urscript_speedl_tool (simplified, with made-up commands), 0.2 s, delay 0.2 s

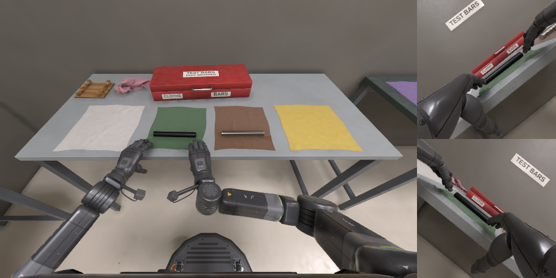R -57 542 349, -13 79 60, -17 -61 77, 96, tips 16 -12 123, 21 106 124, 4 106 126, -12 106 122, -28 104 102. L -251 541 352, 13 79 60, -16 61 -77, 96, tips 15 12 123, 21 -105 124, 4 -106 125, -12 -107 122, -28 -103 103. Base. Head 0 49. Camera 1396, 0 77 64, 100 0 0

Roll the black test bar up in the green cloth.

right: speedl(in_tool([-0.004, -0.003, 0.029, 0.00, 0.00, 0.00]), a=5)
right: rq_move(0)
right: set_thumb([0.000, 0.000, 0.000])
right: set_index([0.000, 0.000, 0.000])
right: set_middle([0.000, 0.000, 0.000])
right: set_ring([0.000, 0.000, 0.000])
right: set_little([0.000, 0.000, 0.000])
left: speedl(in_tool([-0.003, -0.001, 0.029, -0.03, -0.01, 0.01]), a=5)
left: rq_move(0)
left: set_thumb([0.000, 0.000, 0.000])
left: set_index([0.000, 0.000, 0.000])
left: set_middle([0.000, 0.000, 0.000])
left: set_ring([0.000, 0.000, 0.000])
left: set_little([0.000, 0.000, 0.000])
set_base([0.000, 0.000, 0.00])
set_head([0.00, 0.00])
